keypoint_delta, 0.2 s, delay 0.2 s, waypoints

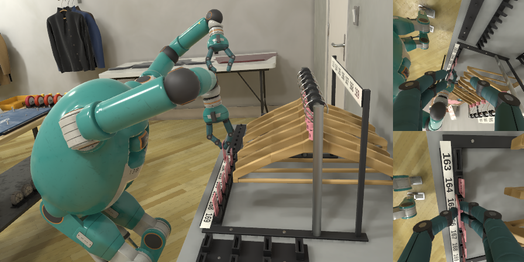R 48 462 1143, 15 99 -4, 96 -16 -22, 0, tips 0 -8 145, 12 7 147, -12 7 147. L 77 243 1423, 2 84 -54, 100 1 6, 42, tips 0 30 145, 12 -29 147, -12 -29 146. Base. Camera 547, -3 33 94, 99 10 0

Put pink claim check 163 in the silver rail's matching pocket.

R531517594502499501510497499t500510494i500491496m500491496 L499500501496499498505499498t500500500i500501500m500500500 B500500500
